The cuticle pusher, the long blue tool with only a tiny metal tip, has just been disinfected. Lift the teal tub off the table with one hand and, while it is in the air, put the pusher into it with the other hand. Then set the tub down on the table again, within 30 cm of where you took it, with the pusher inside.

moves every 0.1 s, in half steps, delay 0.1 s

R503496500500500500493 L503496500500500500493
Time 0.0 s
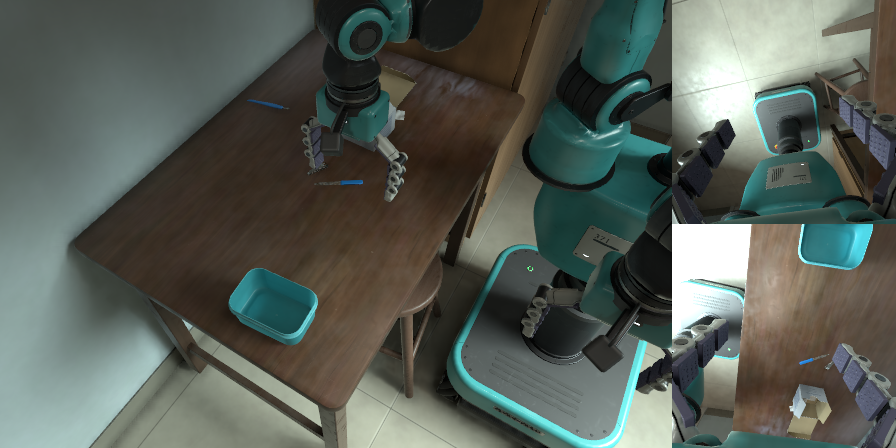C553 R504634373500600500415500553116e598542413 L569635304500600500415500553116e659546356

R496502520500506500500 L488500505497506503500
R486510546500514500485 L468506513493514507486
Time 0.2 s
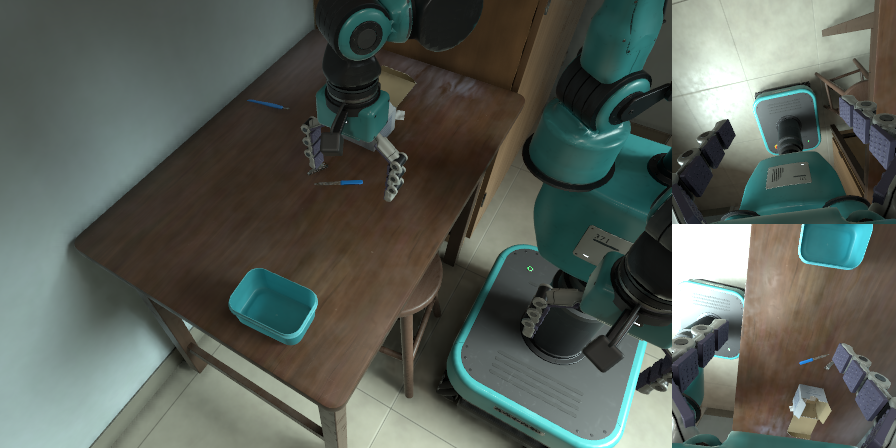C553 R504634373500600500415500553116e598542413 L569635304500600500415500553116e659546356

R471522581500524500500 L443512520488522514500
R461530607500532500493 L424518527484530518478
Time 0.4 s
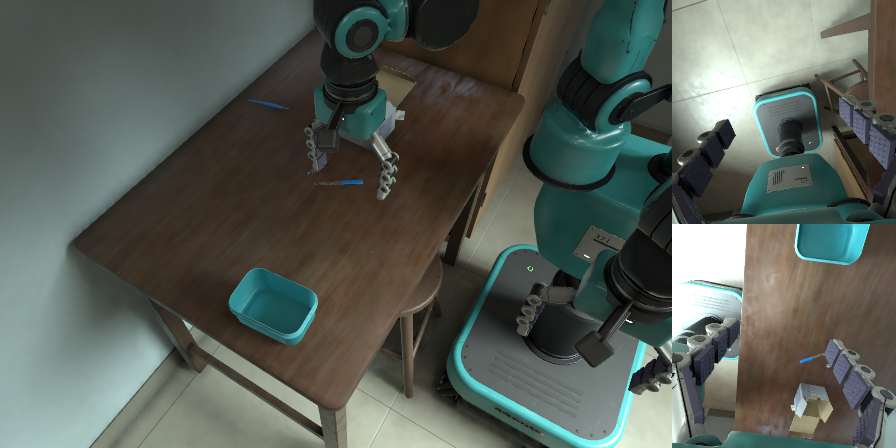C553 R503635375500600500416500555101e598542414 L568636304499600499416500555116e658547356

R454534627500538500500 L410522532481536523500
R451538638501542501493 L400526536481542526477
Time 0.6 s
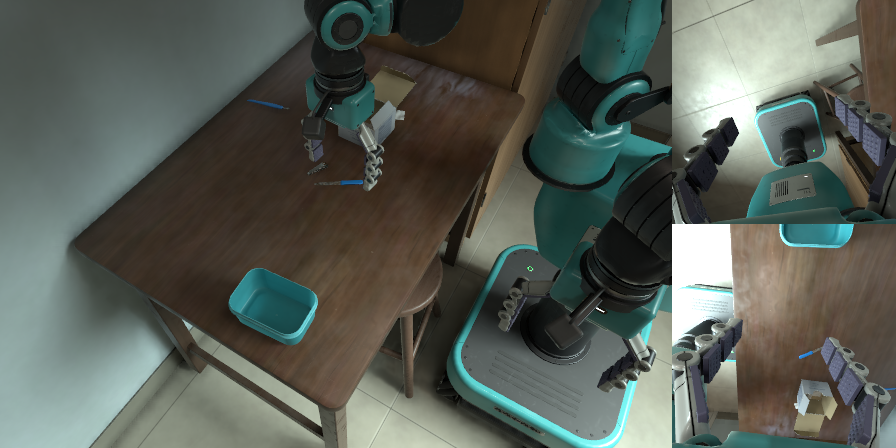C553 R499638385500600500423500563094e596542414 L560638307493600494422499563101e657547357

R451540644501542501500 L391526538481544529500
R449542648501544501492 L387528540482546530493
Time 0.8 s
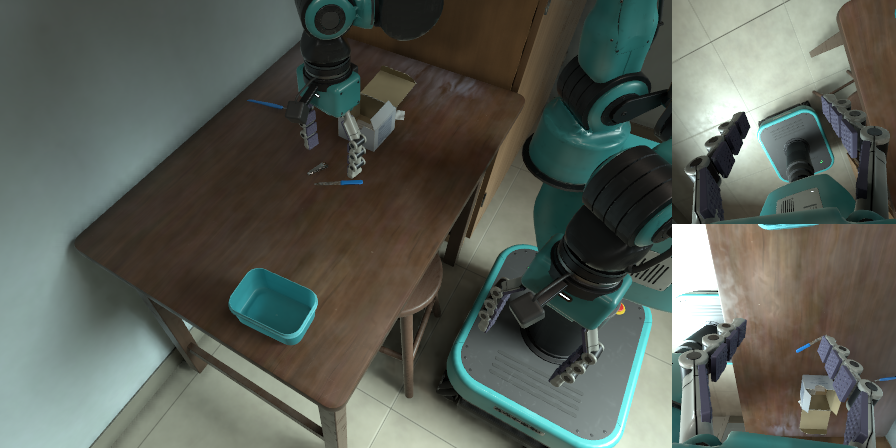C553 R495641396500600500430501572087e593543415 L552640309486598490430497571087e655547357

R448544647501544501500 L384528540483546532500
R446544648501544501493 L384530542486546535493
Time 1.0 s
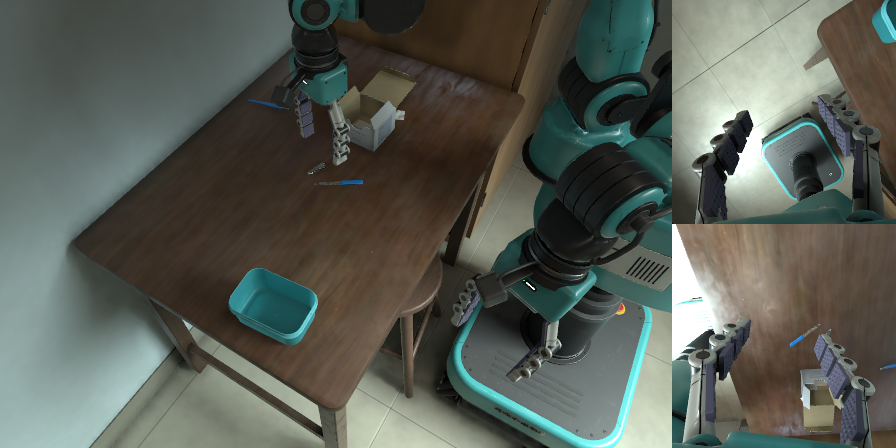C553 R491645408500600499439501580079e590543416 L543643312477596487440496580080e652548358

R448546647501544501500 L385530541487548536500
R448546647503544500493 L385532541489548538493
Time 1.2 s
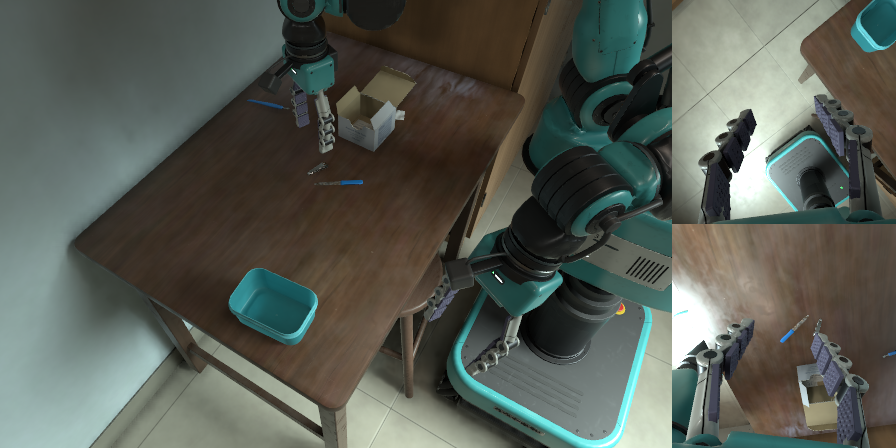C553 R486649419500600499449501586071e585545418 L534645315467593487451494587072e649550358

R448548647503544500500 L385532541490548536500
R448548647503544500493 L385534541493548537493
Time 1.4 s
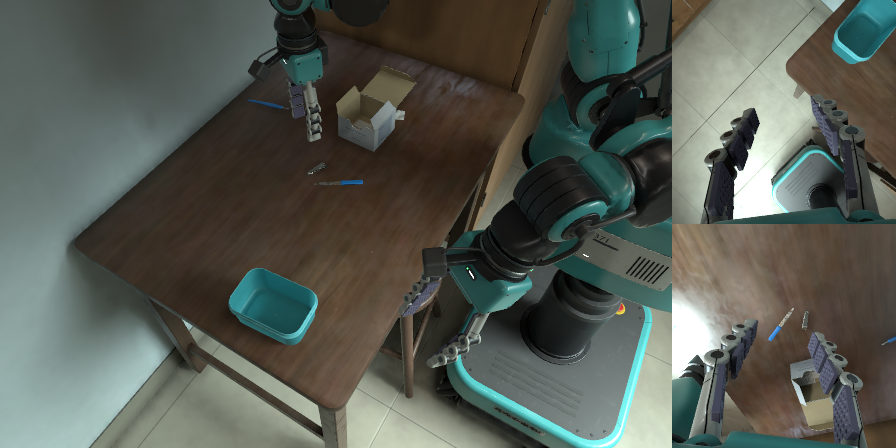C553 R482653430500600499460501592064e579547421 L524648319456589489463493593065e646552358

R448550647501544501500 L387534542496548537500
R449550645501544501493 L387536542499548537493
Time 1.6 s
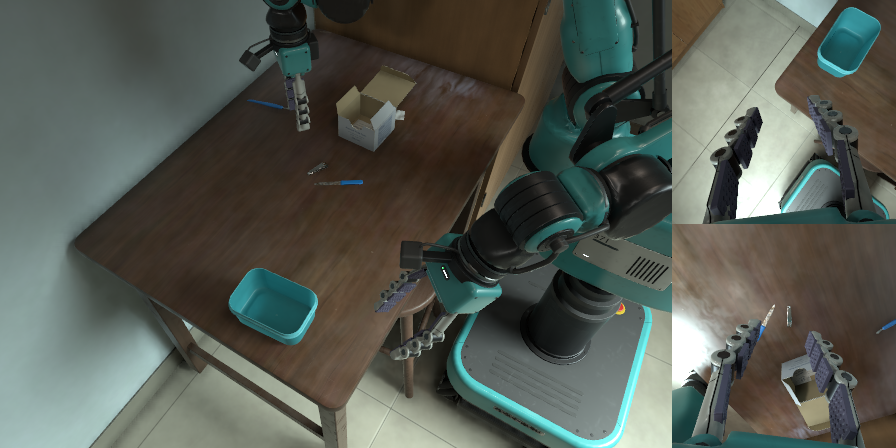C553 R477657442500600500472501596057e573549425 L515651322447585494477492597058e641554357

R449552645501544501500 L389538543499548537500
R448554644501544501493 L390540540501548537493
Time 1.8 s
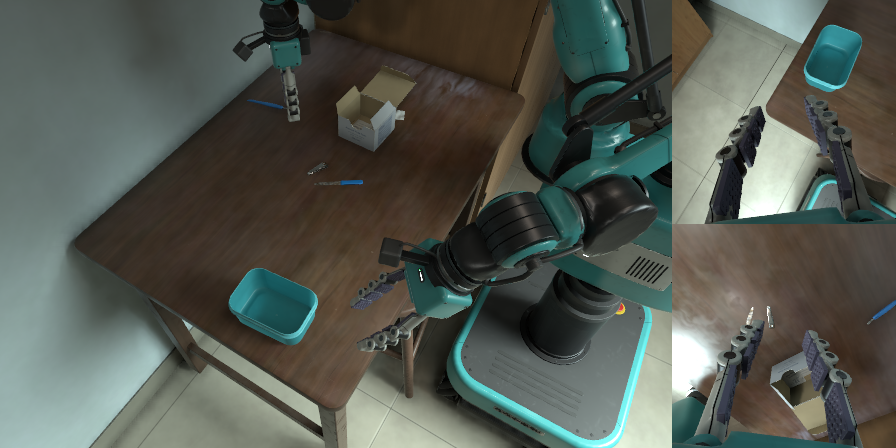C553 R473661453500600499483501599049e567553429 L506654325439579501490491599050e636558355

R449556642501542501500 L391542541503548535500
R449560642501542501493 L392544540506546536493
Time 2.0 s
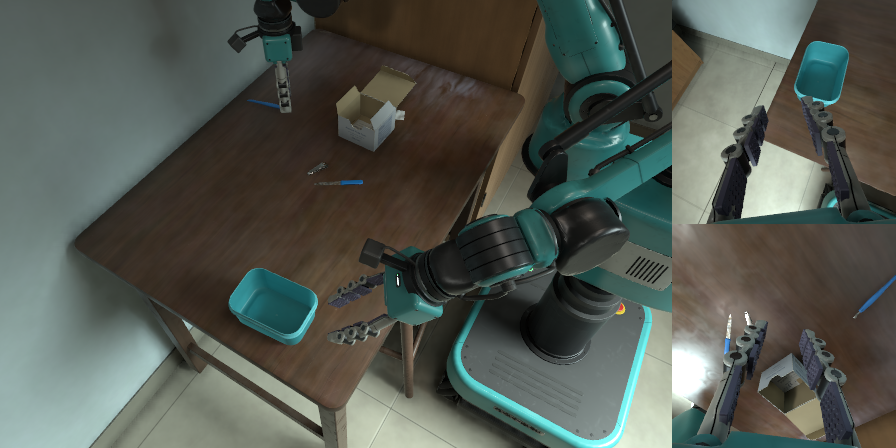C553 R468666465500600499495501600042e561558434 L497658329432573509504491600043e630563353

R452562640501542501500 L397550539507546534500
R451568638501542501500 L401554537509544533500
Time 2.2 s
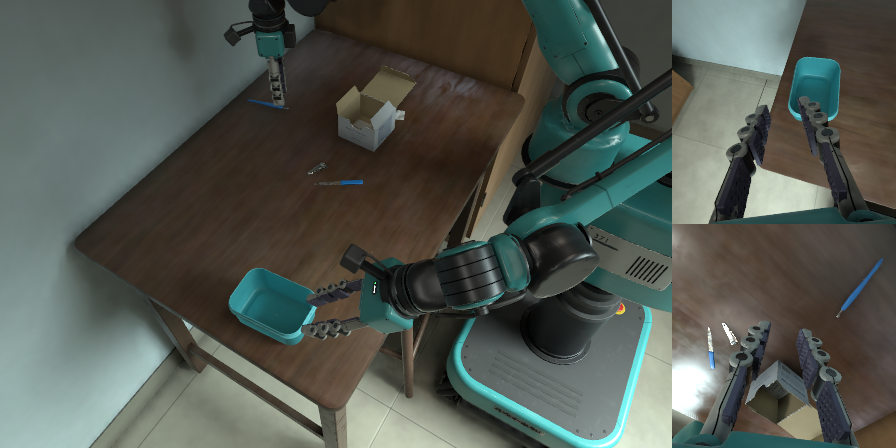C553 R465669473500600499504501600034e555563440 L490661331429568517514491599036e624570350

R454572630500540500500 L411558533509540530500
R457576619500536500500 L424560530509536524500
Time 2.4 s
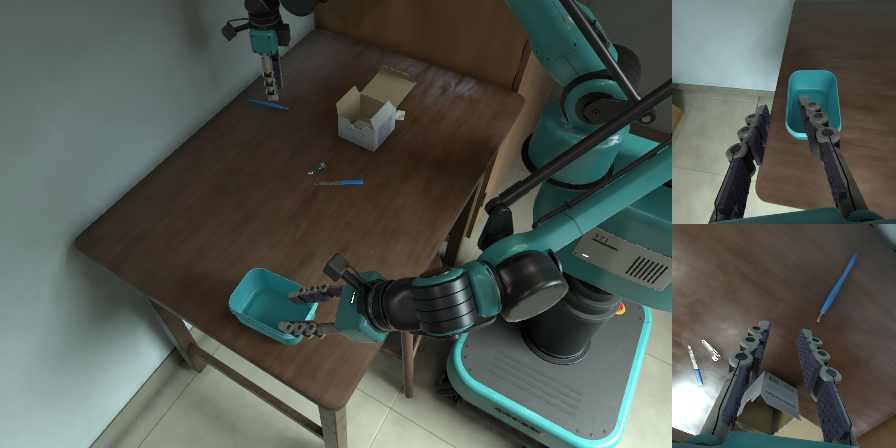C553 R460676487500600499518501598035e550570445 L480666335425560529530491595036e617579348

R467576596501530501500 L441560522508528520500
R477574573501522501500 L460558515505520514500
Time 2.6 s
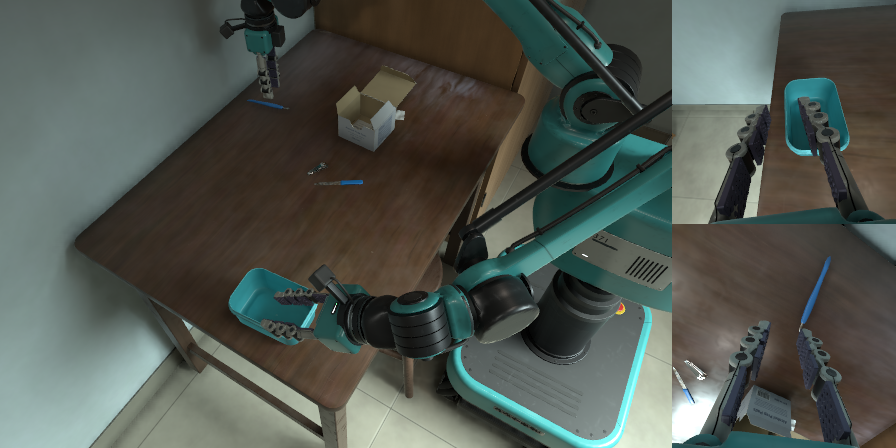C553 R456683496501600499528501596035e545579451 L473671337425554538539491592036e612589345

R487558545 L478544509504512510500
R495534524501506501500 L493526504
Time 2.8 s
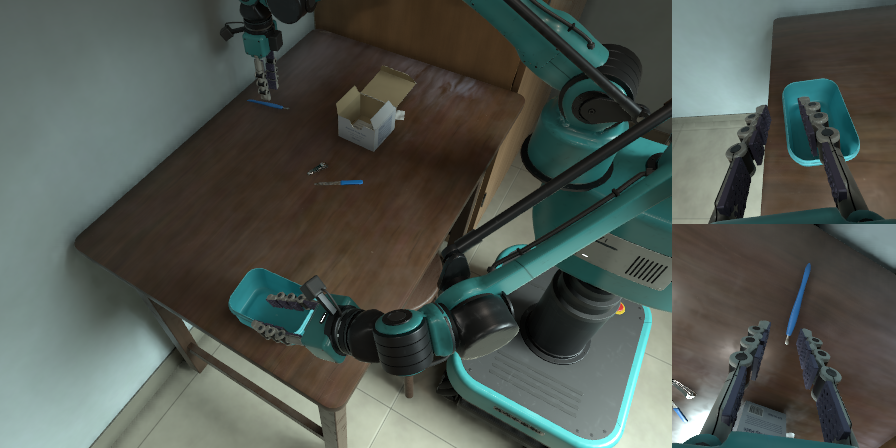C553 R454689502500600499534501594035e542586455 L470676338425551542545491589036e608598343

hold
hold
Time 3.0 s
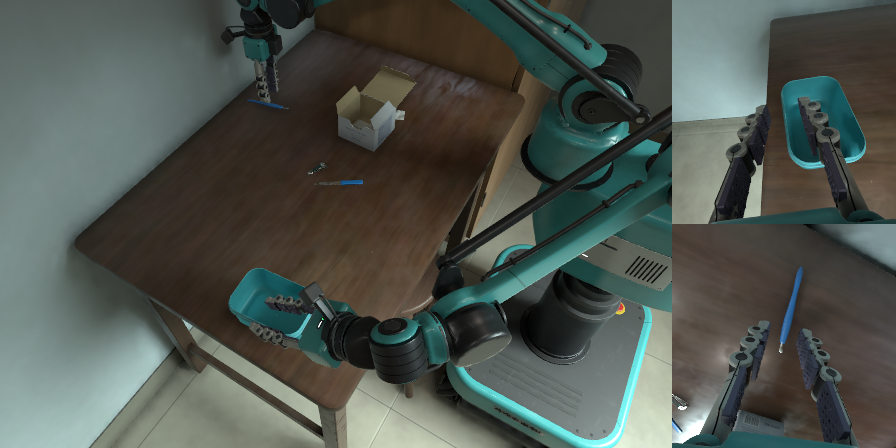C553 R454692504500600499535501594035e541590457 L469679339425550544546491588036e606602343

hold
hold
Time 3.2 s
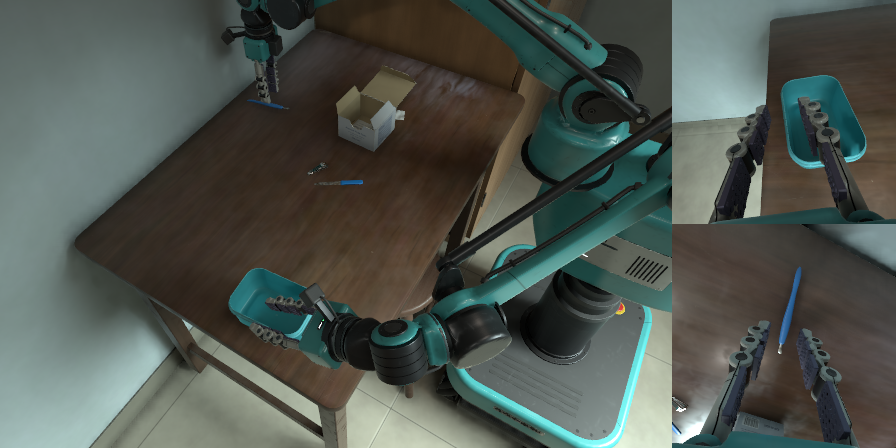C553 R454692504500600500535500594035e540590457 L469679339425549544546491588036e606603343

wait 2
R503494500 L503492500
R503492500
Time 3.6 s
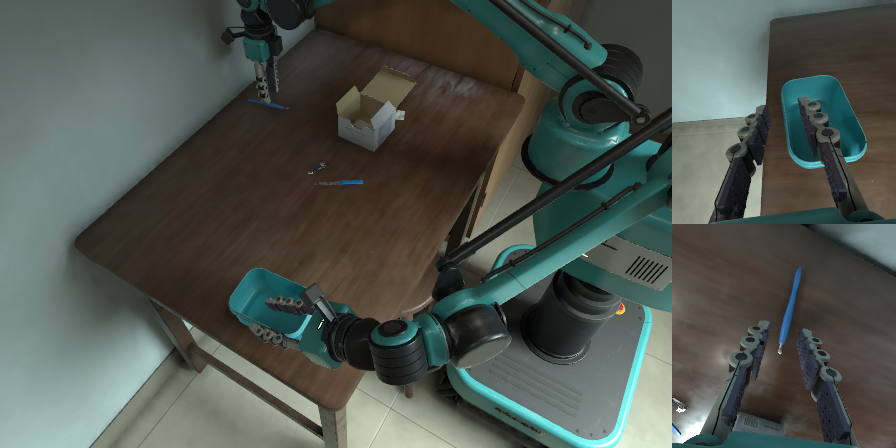C553 R454692504500600500535500594035e540590457 L469679339425549544546491588036e606603343

L503492500
hold
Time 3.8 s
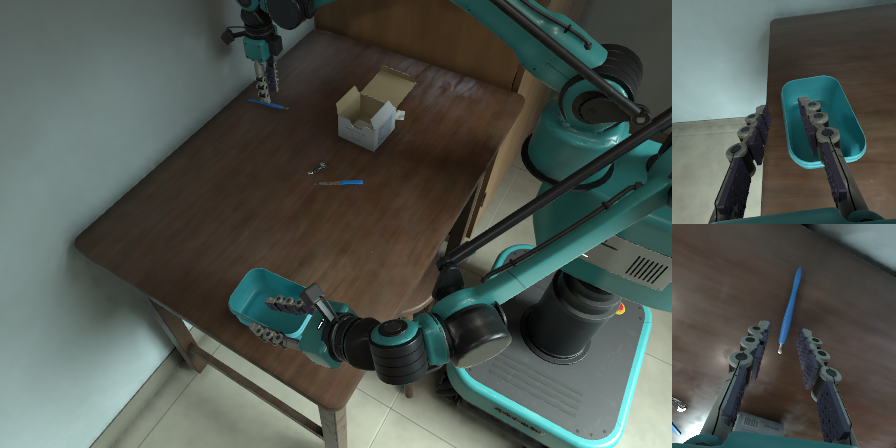C553 R454692504500600500535500594035e541590457 L469679339425550544546491588036e606603343

hold
R503510503 L503512500
R504524504500502500500 L501530501
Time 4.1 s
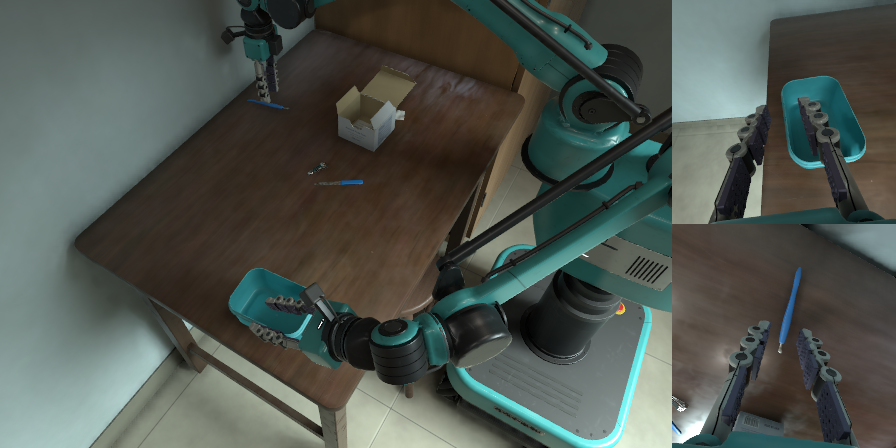C553 R454692504500600500535500594035e541590457 L469678339425550544546491588036e606602343

R504536504 L501548501
R503540503 L500552500
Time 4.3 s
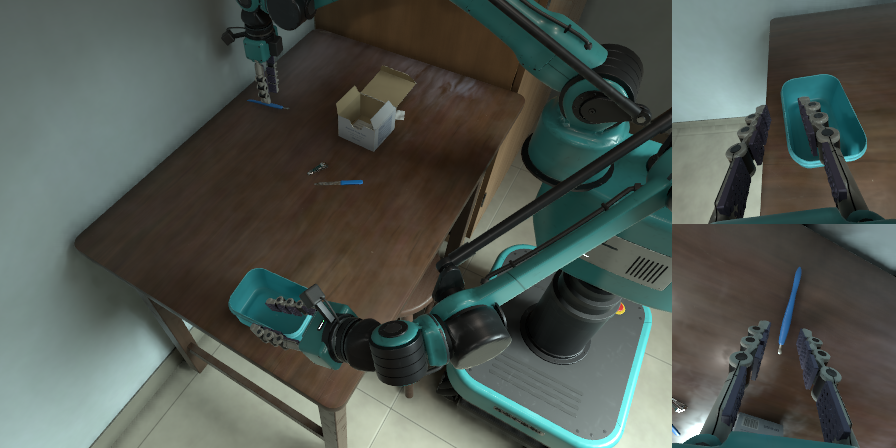C553 R454693504500600500535500594035e540591457 L469679339425550544546491588036e606604343

R503532503 L503544500
R501524501 L503534500
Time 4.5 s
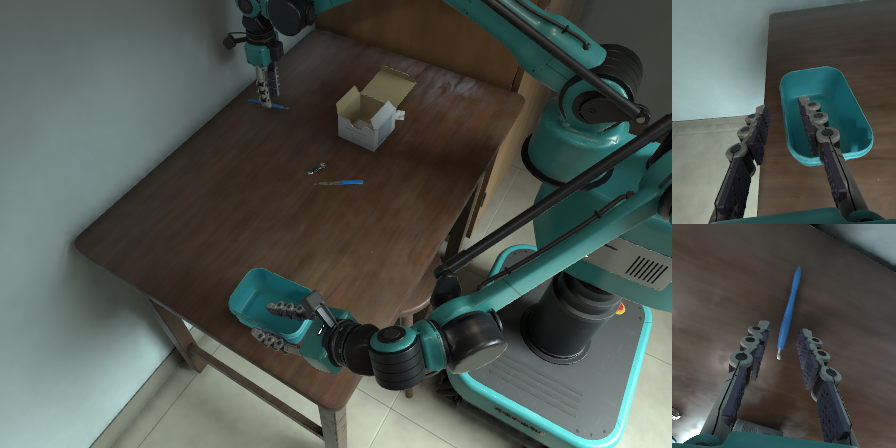C553 R454697504500600500536500593035e540593458 L469685339425549544546491588036e605607342

R503514500 L503520500
R503508500500500500474 L503510500499500499464
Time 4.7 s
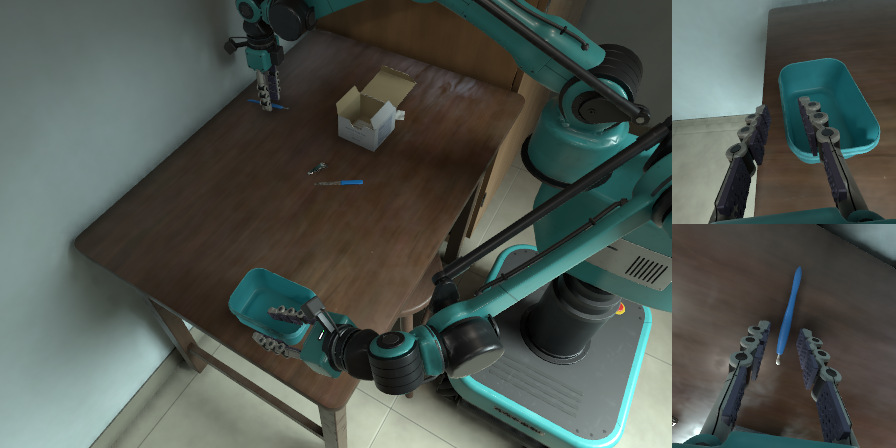C553 R454699504500600500536500593035e539594458 L469688339425549544546491588036e605610342

L503502500
hold
